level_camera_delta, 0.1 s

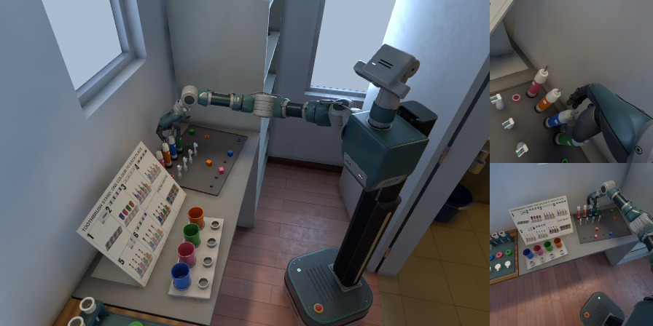R -313 869 1139, 0 100 0, -98 0 -17, 42, tips 15 18 125, 24 75 125, 6 75 125, -10 40 66, -22 39 60. Base. Camera 1002, 2 66 75, 100 -2 0

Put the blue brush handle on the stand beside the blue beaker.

R500515500500500500489t500506500i500495500m500495500l500500500 B500500500
